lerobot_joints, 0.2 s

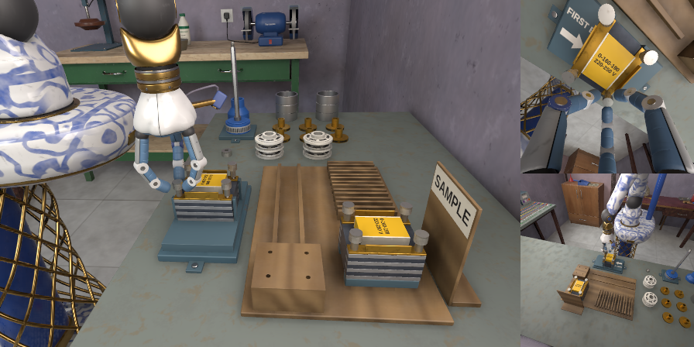R joints -12 30 -37 135 44 27 20, 358 -114 95, 0 1 -100, 14 -99 -1, 23, tips 0 -20 146, 17 10 146, -17 10 146. Torso joints 576. Base. Camera 541 -579 355, -9 88 -47, 100 8 -3
{"j1.pos": -12.2, "j2.pos": 30.3, "j3.pos": -37.4, "j4.pos": 135.3, "j5.pos": 44.3, "j6.pos": 26.7, "j7.pos": 19.6, "grip.pos": 17, "thumb_x.pos": 0.0, "thumb_y.pos": -19.8, "thumb_z.pos": 146.3, "index_x.pos": 17.3, "index_y.pos": 10.1, "index_z.pos": 146.4, "middle_x.pos": -16.8, "middle_y.pos": 9.6, "middle_z.pos": 146.3, "t1.pos": 575.8, "forward.pos": 0.0, "left.pos": 0.0, "turn_left.pos": 0.0}

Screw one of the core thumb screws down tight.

{"j1.pos": -7.1, "j2.pos": 28.8, "j3.pos": -31.5, "j4.pos": 135.1, "j5.pos": 38.0, "j6.pos": 24.8, "j7.pos": -3.9, "grip.pos": 16, "thumb_x.pos": 0.0, "thumb_y.pos": -19.8, "thumb_z.pos": 146.3, "index_x.pos": 17.1, "index_y.pos": 10.1, "index_z.pos": 146.4, "middle_x.pos": -17.0, "middle_y.pos": 9.6, "middle_z.pos": 146.3, "t1.pos": 576.2, "forward.pos": -0.1, "left.pos": -0.1, "turn_left.pos": 0.0}
